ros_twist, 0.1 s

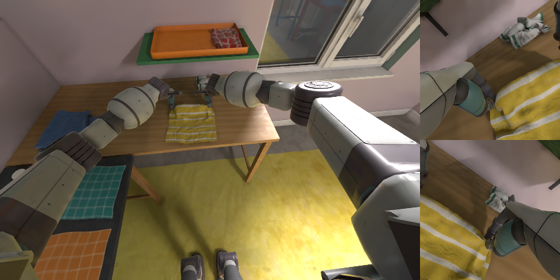R 887 -76 56, 0 0 -100, 100 0 0, 0, tips 21 53 151, 30 70 155, 6 66 153. L 888 156 57, -1 0 -100, -100 -1 1, 0, tips 20 -53 151, 29 -70 155, 7 -61 151. Base. Head -6 54. Camera 114 -7 749, 58 -6 -81, -10 -100 0

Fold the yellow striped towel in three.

right_twist: {linear: {x: -0.008, y: 0.001, z: 0.019}, angular: {x: 0.00, y: -0.05, z: 0.00}}
right_gripper: {position: 0.000}
right_thumb: {thumb_x: 0.000, thumb_y: 0.000, thumb_z: 0.000}
right_index: {index_x: 0.000, index_y: 0.000, index_z: 0.000}
right_middle: {middle_x: 0.000, middle_y: 0.000, middle_z: 0.000}
left_twist: {linear: {x: -0.008, y: 0.001, z: 0.015}, angular: {x: 0.00, y: -0.05, z: 0.00}}
left_gripper: {position: 0.000}
left_thumb: {thumb_x: 0.000, thumb_y: 0.000, thumb_z: 0.000}
left_index: {index_x: 0.000, index_y: 0.000, index_z: 0.000}
left_middle: {middle_x: 0.000, middle_y: 0.000, middle_z: 0.000}
cmd_vel: {linear: {x: 0.000, y: 0.000}, angular: {z: 0.00}}
head: {pan: 0.00, tilt: 0.00}
